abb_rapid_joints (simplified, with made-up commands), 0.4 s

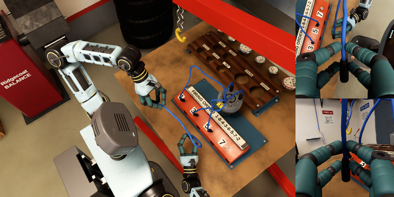R joints 52 58 -113 124 69 54 67, 348 -24 145, 51 80 33, 86 -50 -12, 3, tips 18 -10 132, 19 9 132, -19 13 130, -19 -11 131. L joints 7 137 48 121 -12 71 -111, 271 66 432, 12 -45 -88, -97 -25 0, 3, tips 18 7 132, 19 -12 132, -19 -14 131, -19 11 131. Torso joints 658. Base. Camera 81 -326 1215, 19 48 -86, 83 -55 -12
T_ROB_R: MoveAbsJ [52.2,58.0,-112.8,124.2,69.1,54.0,66.9], v10, fine, tool0;
T_ROB_R: g_MoveTo 2.7;
T_ROB_R: Set_thumb [18.3,-10.0,131.9];
T_ROB_R: Set_index [18.6,8.9,132.3];
T_ROB_R: Set_middle [-18.6,13.5,130.4];
T_ROB_R: Set_ring [-18.6,-10.8,130.8];
T_ROB_L: MoveAbsJ [6.6,137.4,48.1,120.6,-12.0,70.7,-111.2], v10, fine, tool0;
T_ROB_L: g_MoveTo 2.6;
T_ROB_L: Set_thumb [18.2,7.0,131.7];
T_ROB_L: Set_index [18.6,-11.8,132.1];
T_ROB_L: Set_middle [-18.6,-14.0,130.9];
T_ROB_L: Set_ring [-18.6,11.3,130.8];
Set_torso [658.2];
Set_base [0.0,0.0,0.0];

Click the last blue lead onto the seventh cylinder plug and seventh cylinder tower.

T_ROB_R: MoveAbsJ [55.7,68.6,-113.2,128.7,68.6,49.3,72.8], v150, fine, tool0;
T_ROB_R: g_MoveTo 0.0;
T_ROB_R: Set_thumb [18.3,26.6,104.2];
T_ROB_R: Set_index [18.6,-39.4,84.7];
T_ROB_R: Set_middle [-18.6,-31.8,90.7];
T_ROB_R: Set_ring [-18.6,34.7,89.1];
T_ROB_L: MoveAbsJ [7.5,119.0,41.1,128.9,-17.3,63.1,-116.8], v200, fine, tool0;
T_ROB_L: g_MoveTo 0.0;
T_ROB_L: Set_thumb [19.1,-28.4,104.1];
T_ROB_L: Set_index [18.6,36.8,87.2];
T_ROB_L: Set_middle [-18.6,32.9,90.1];
T_ROB_L: Set_ring [-18.6,-34.4,89.1];
Set_base [-0.1,0.0,0.0];
